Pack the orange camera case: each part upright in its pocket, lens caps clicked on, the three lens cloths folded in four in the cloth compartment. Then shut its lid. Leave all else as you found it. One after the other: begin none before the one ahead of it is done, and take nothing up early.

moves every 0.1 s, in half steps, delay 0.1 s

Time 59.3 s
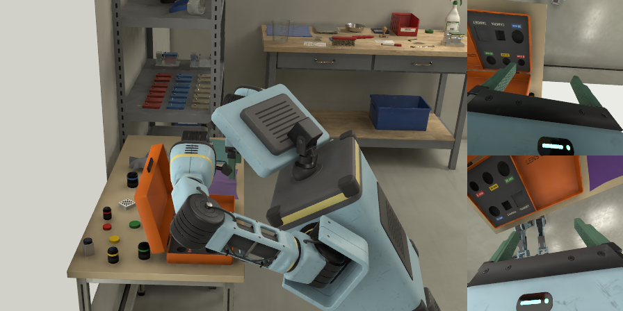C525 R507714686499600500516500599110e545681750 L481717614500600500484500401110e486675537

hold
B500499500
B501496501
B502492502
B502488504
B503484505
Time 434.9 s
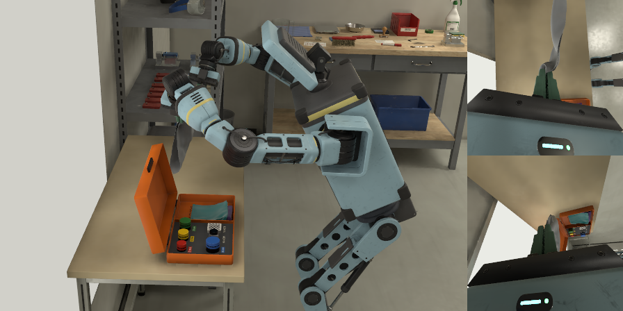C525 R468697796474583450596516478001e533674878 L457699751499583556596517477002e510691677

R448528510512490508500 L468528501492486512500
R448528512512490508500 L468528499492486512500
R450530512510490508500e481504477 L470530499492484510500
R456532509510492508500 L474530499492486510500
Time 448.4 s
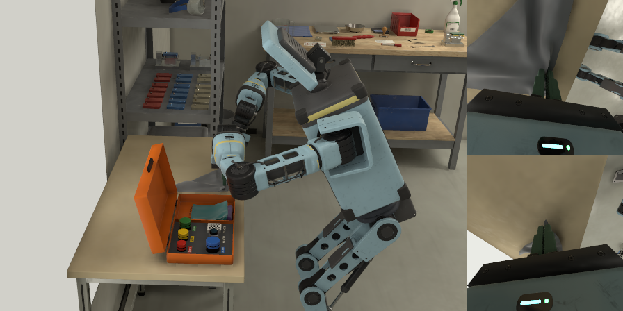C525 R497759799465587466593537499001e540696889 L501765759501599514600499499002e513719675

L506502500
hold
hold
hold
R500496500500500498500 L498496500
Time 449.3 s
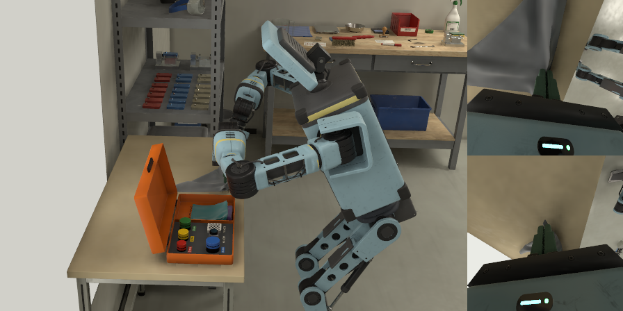C525 R496756799468589466594534499001e539694889 L501762759500599514600500499002e513718675

R492452498499500478500e490466488 L482442499504500510500
R494450496499502478500 L480440497504502508500
R498450492499506480500 L480440493502506508500
R502448488498512486500 L480440489502512506500
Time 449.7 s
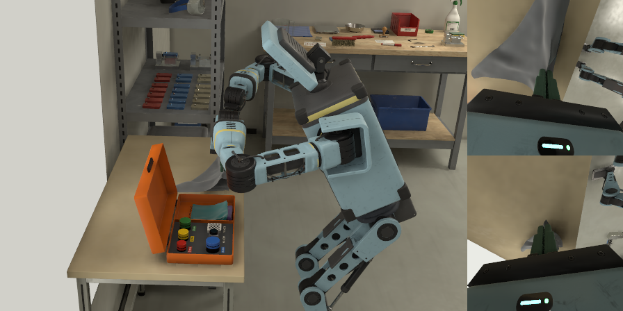C525 R495745798483593466599517498001e537688887 L497749758493598517600507498002e512712674

R504448486498516490500 L477446485504518502500
R505448482498520494500 L475446485504520500500
R507450476496522496500e496468488 L475446483504522500500
R509448474496524498500 L475448483502524500500
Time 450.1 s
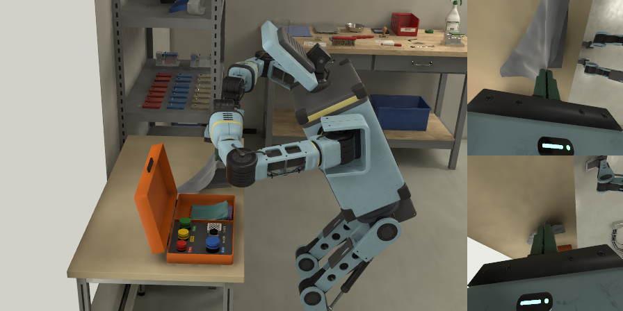C525 R496734795485593466598510485001e536683884 L492737755494598520598510485002e512705671

R511448474498524500500 L475448481502524498500
R511448474498524500500 L475448483502524498500
R509446472496524500500 L475446483502526498500
R509448470496524500500 L475446485502526498500
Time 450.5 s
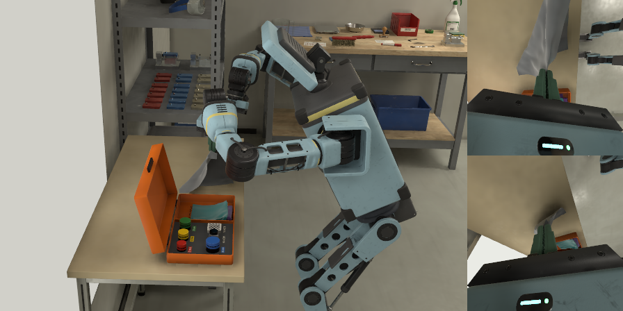C525 R499723789480592467594509467001e535675881 L486725751498597523594509468002e512700670

R507448470496524500500e493456472 L476448487502526498500e498460500
R507448468498524500500 L476448487502526498500e502450502
R507448468498524500500 L478448487502524498500e504446502
R507448468496524500500 L478448489504524496500e504448506
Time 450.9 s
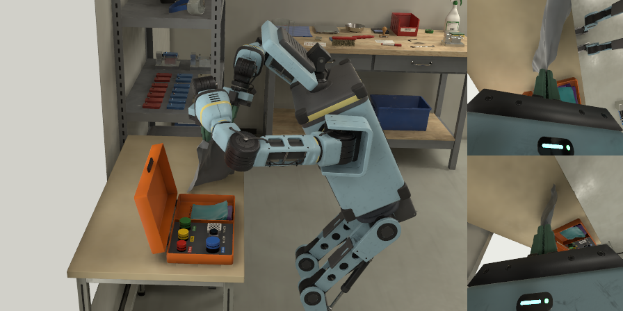C525 R501711782474591469587508451001e534666875 L481714748504597524586508450002e512692671

R507450468496524500500 L478450489502524496500e502450514
R505454470498522500500 L482454491502522498500
R503462474498518502500e497476480 L486460492502518500500e502466514
R501474482498512502500 L490474494500512500500e504474508
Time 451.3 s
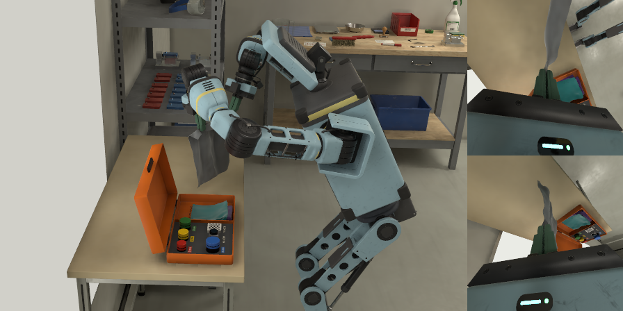C525 R502701776469591472577507437001e533657868 L477704746511596524577507436002e512682674

R502484490500508500500 L494484498500508500500e502478508
R500492496500504500500 L496494500e500488506
R500498498 Le500494502
L500498500
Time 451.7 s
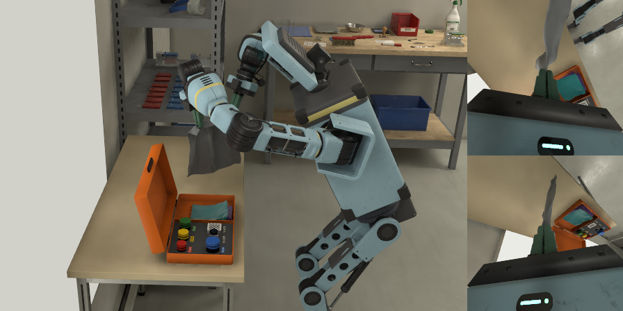C525 R502698774467590473574507433001e533655864 L475701745512596524573507433002e513677675

hold
hold
L500500500500500498500
hold
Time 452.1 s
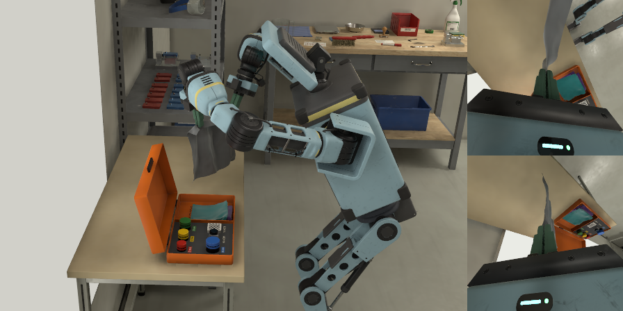C525 R503698773467590473574507433001e533655864 L475701745512596524574507433002e513677675

hold
hold
hold
hold
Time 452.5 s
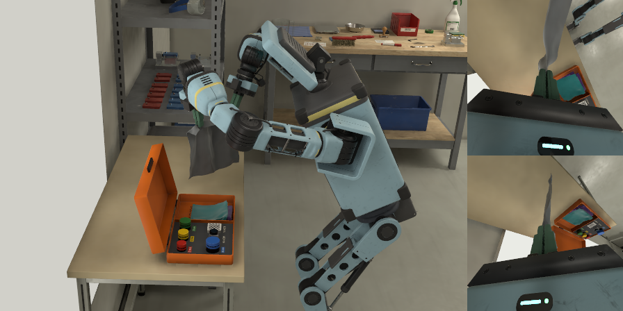C525 R503698774467590473574507433001e533655864 L475701745513596524574507433002e513677675

hold
hold
hold
hold
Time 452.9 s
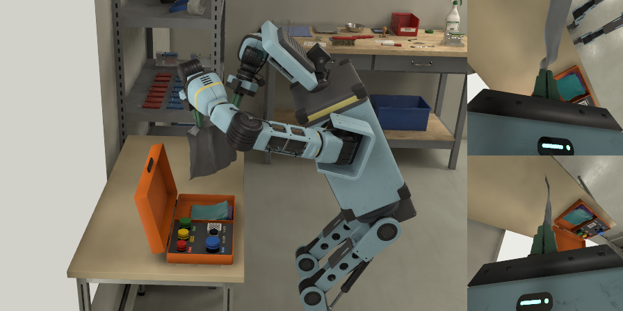C525 R503698774467590473574507433001e533655864 L475701745513596524574507433002e513677675

hold
hold
hold
hold
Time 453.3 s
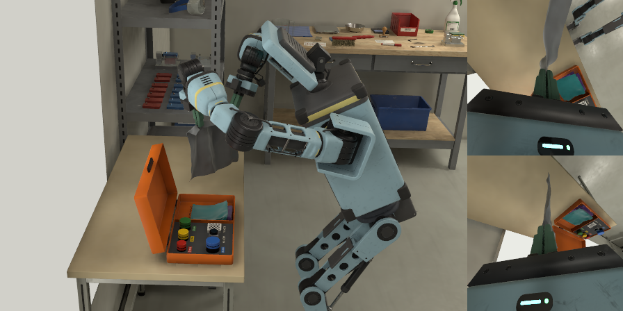C525 R503698774467590473574507433001e533655864 L475701745513596524574507433002e513677675

hold
hold
hold
hold
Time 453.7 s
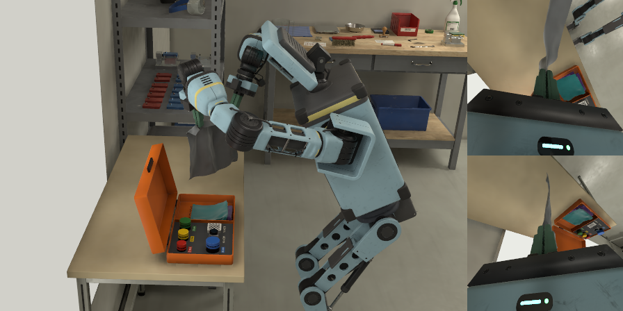C525 R503698774467590473574507433001e533655864 L475701745513596524574507433002e513677675

hold
hold
hold
hold
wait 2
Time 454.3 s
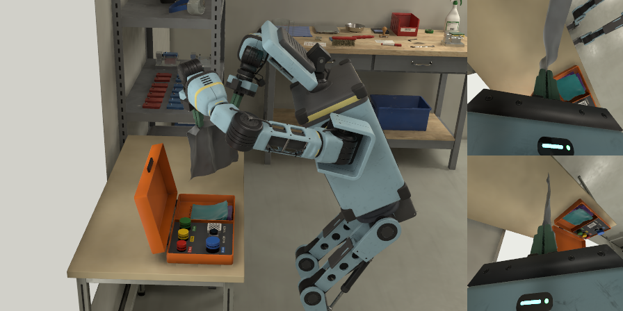C525 R503698774467590473574507433001e533655864 L475701745513596524574507433002e513677675

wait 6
L500502500
R498506502500502500500 L496506502
R496512504 L494512504500502502500
R492524506502502500500 L490524508
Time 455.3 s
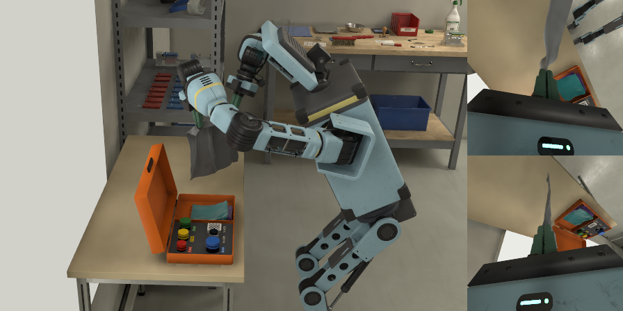C525 R502699774467590473573507432001e533655864 L475702745513596524574507433002e513677675

R488534510504504500500 L484534513500502502500
R482542515504504500500 L477542519500504504500
R479546521504504500500 L473546523500504504500
R475546527 L471544529500502504500
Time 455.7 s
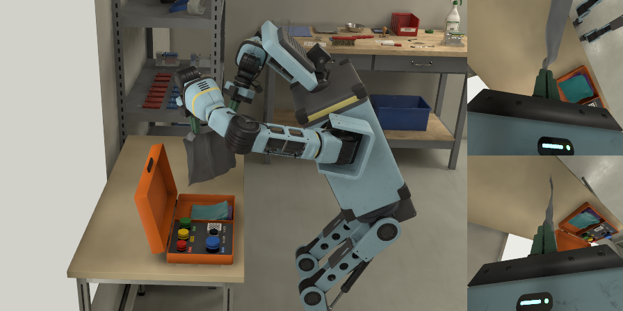C525 R499706776466591476572509431001e531658865 L471709748511597523572509431002e511680678

R473540529504502500500 L469540531500502504500
R471538531504502500500 L467538533498502506500
R469538533504502500500 L467538531498500506500
R469538533504502500500 L467538533500500506500
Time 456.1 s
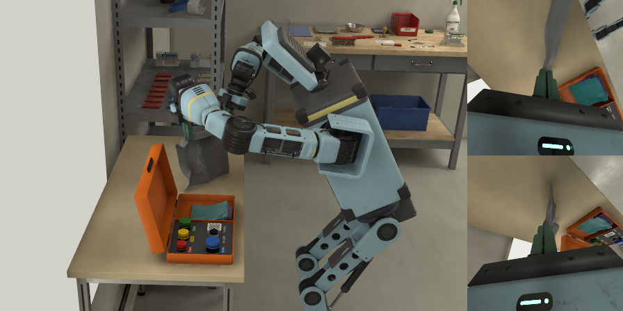C525 R493715782466592479571510430001e530663868 L464718755508597522570510430002e509684685

R469536533504502500500 L467538533
R469536533504502500500 L467538533500500504500
R469538533504502500500 L467536533500500506500
R471538533504500500500 L467536533500500506500
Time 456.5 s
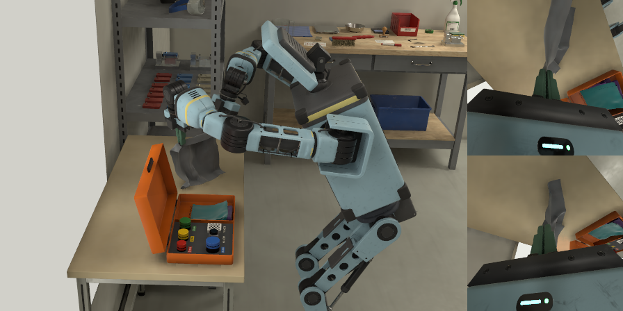C525 R486723789466593482570512429001e530669872 L457726762506597522570512430002e508687694

R473538531504500500500 L469536531498500504500
R477536527504502500500 L475536527498500504500
R481536521504502500500 L481536521
R486532512e498506500 L486532512500500504500
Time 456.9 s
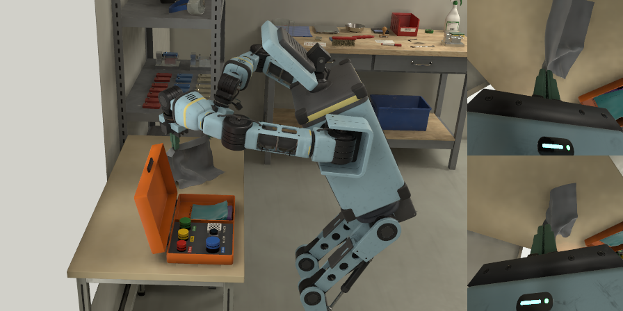C525 R480731796467593485569514429001e529674874 L451734768503598521570513429002e508690705

R492528508502500498500e498508502 L490528508
R494518506e498506500 L494520506498500502500
R496512504 L496514504
R498504502 L498504502
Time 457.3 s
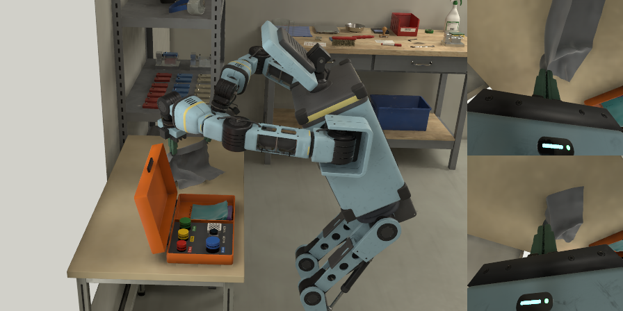C525 R478736797468594486569514429001e529676874 L449739770502598521569514429002e508693709

hold
hold
R498494500500498500500 L500494498500498500500
R494486500502496502500 L498486494502496500500
R486474500502490502500 L496474490504492502500
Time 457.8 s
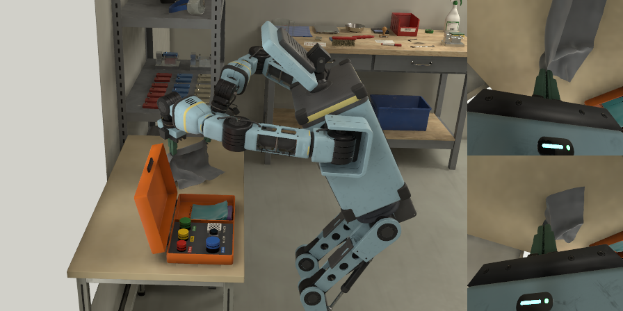C525 R478737797468594486570514430001e529676874 L449739770501598521570514430002e508693709

R480462499502486504500 L495462484504486502500
R474452499502484504500 L493452480506482502500
R470444499504480506500 L493444480506482502500
R468442497504480506500 L493442480506482502500
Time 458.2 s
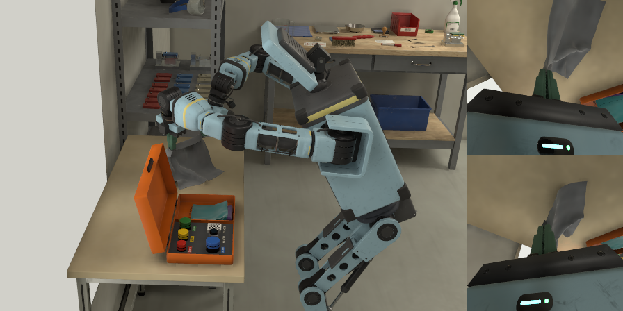C525 R474729797467593485576517437001e529674873 L448732767498597524576517437002e508689704

R468444497502480506500 L495444478506480504500
R466446497502478508500 L493446478506480504500
R460450497502478508500 L489448480506478504500
R454456500504478506500e491486480 L485456482506476506500
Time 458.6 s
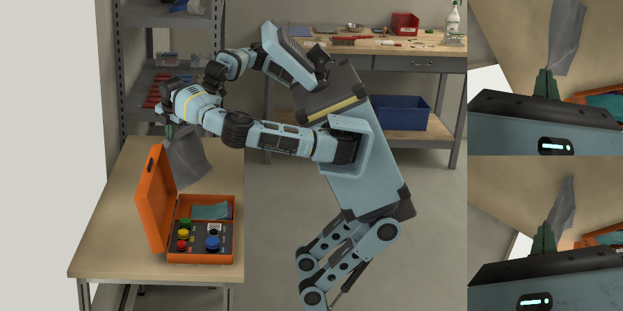C525 R467717797465592481584522450001e529671871 L447720762492596527584522450002e508684697

R446466500504476506500 L479466485506476506500
R440472500502476508500 L475474485504476506500
R438482500502476508500 L474480487504476506500
R438484500504476508500 L472484489502476508500
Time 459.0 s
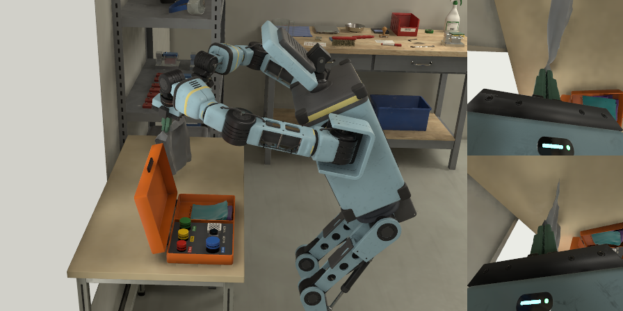C525 R456709796465591477590526466001e526670866 L443712759483594529590527466002e509680694

R438488500504476508500 L472486489502476508500
R436486498502476508500 L472486491502476508500
R436488498502476508500 L474488491502476506500
R438488498502476508500 L474488493502476506500
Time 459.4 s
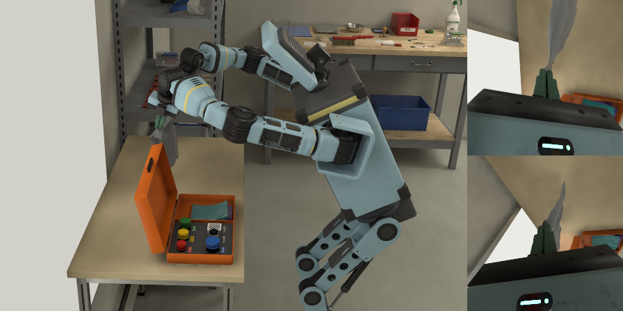C525 R445706796465590473593531481001e521672859 L437709757474593527593532481002e509678694

R442490498502478508500 L476490493502476508500
R460502495500482508500 L488502494500480508500
R484518495500486506500 L506518496500486506500
R514534498 L524534497
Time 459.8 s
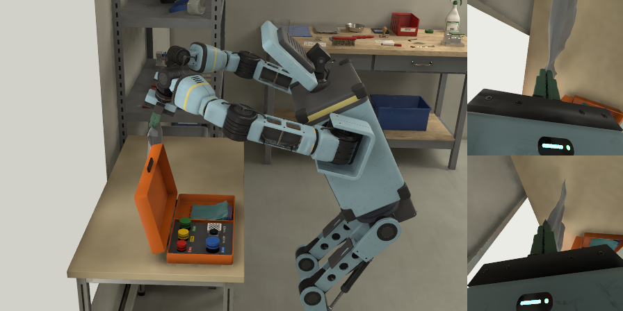C525 R431704795465588468593536499001e516675849 L432707755464591523593537499002e510677694

R536542499 L536544499500500500500
R546546500 L542546499
R550544500500502500500e522504549 L546542498498502500500
R550542498 L548542498e503510464
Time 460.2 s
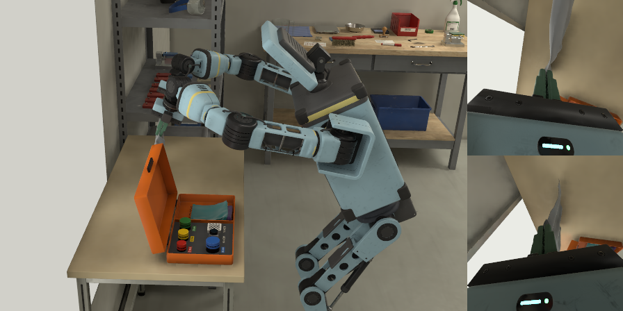C525 R437712795465588467593538501001e518678857 L439715755462590522592538501002e510681685

R550540498 L548542498498500500500
R550540498 L548540498498500500500
R550542498500500500500 L546544499
R550540498 L548540498498498500500
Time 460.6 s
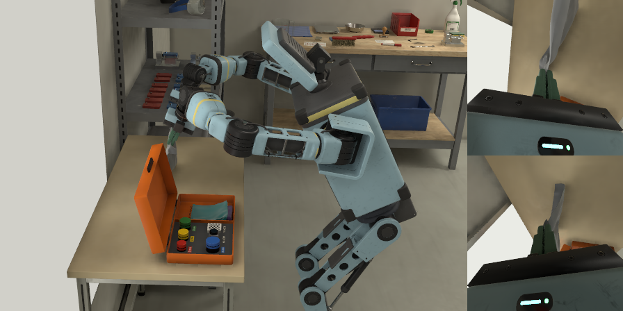C525 R447721795464587468592538500001e522679866 L449724754462590521592539500002e511684677

R550540498 L548540498496498500500
R550540498500500500500 L548542498496500500500
R550540500 L548540500
R550540498500500500500 L548540498498500500500
